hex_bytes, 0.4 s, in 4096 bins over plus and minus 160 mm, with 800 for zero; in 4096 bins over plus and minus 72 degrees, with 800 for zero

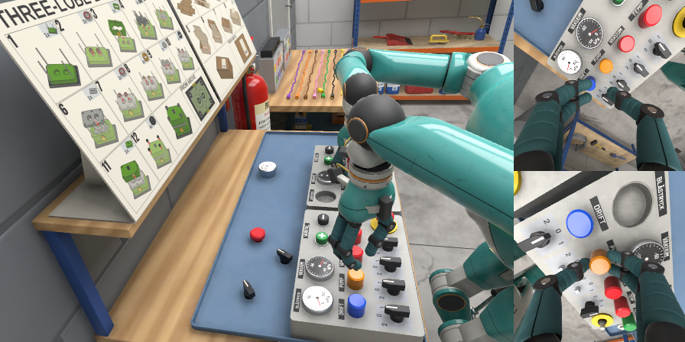R 203 529 759, 1 100 2, -85 0 52, 22, tips 0 -21 145, 12 19 146, -12 19 146. L 136 448 428, 0 100 0, 89 0 45, 21, tips 0 20 145, 12 -18 147, -12 -19 147. Base. Camera 1435, -4 54 84, 100 8 0

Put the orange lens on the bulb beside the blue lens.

7DD8E866D7F67FF89CB1880074680C8008B68078008C0806800800800800800800D4F800800800800800800800800800800800800
